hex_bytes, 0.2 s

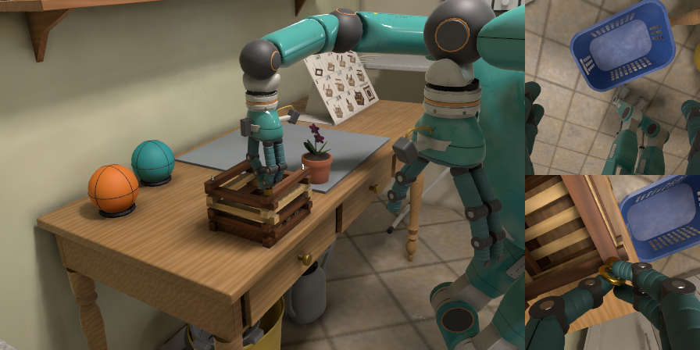R -13 365 845, -1 100 1, 59 1 -81, 0, tips 0 -6 145, 12 7 147, -12 8 146. L 206 295 516, 0 100 1, -50 -1 87, 126, tips 0 75 145, 12 -74 147, -12 -74 147. Base. Camera 514, -2 39 92, 100 5 0

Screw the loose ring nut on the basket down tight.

8057E480280F7FDD92FFF800800800800800800800800800800800800800800800000800800800800800800800800800800800800
